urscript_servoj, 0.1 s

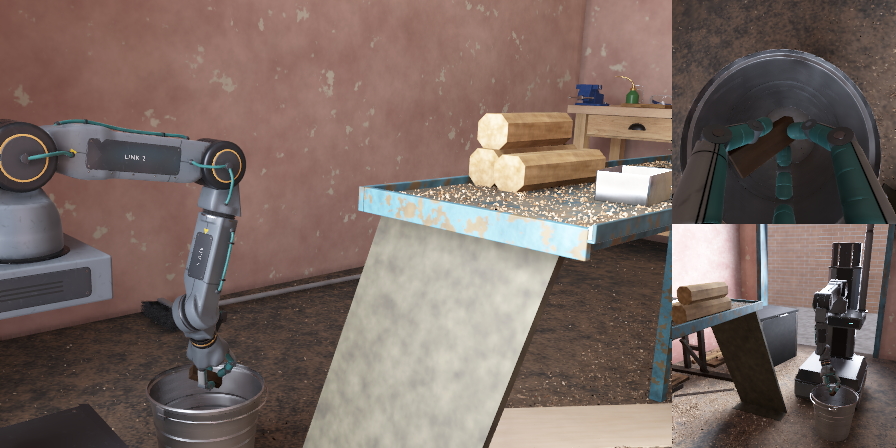R joints 0 90 106 -18 -55 131, 508 98 286, 41 40 -82, 14 -92 -38, 25, tips 0 -24 146, 11 7 142, -21 13 146. Torso joints 274. Camera -293 -1243 970, 64 74 -20, 76 -65 3
servoj([0.0063, 1.5662, 1.8510, -0.3172, -0.9671, 2.2821])
rq_move(210)
set_thumb([0.000, -0.024, 0.146])
set_index([0.011, 0.007, 0.142])
set_middle([-0.021, 0.013, 0.146])
set_torso([0.274])

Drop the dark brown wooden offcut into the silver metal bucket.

servoj([0.0058, 1.5722, 1.8478, -0.3118, -0.9714, 2.2803])
rq_move(238)
set_thumb([0.000, -0.016, 0.143])
set_index([0.010, 0.006, 0.141])
set_middle([-0.013, 0.002, 0.142])
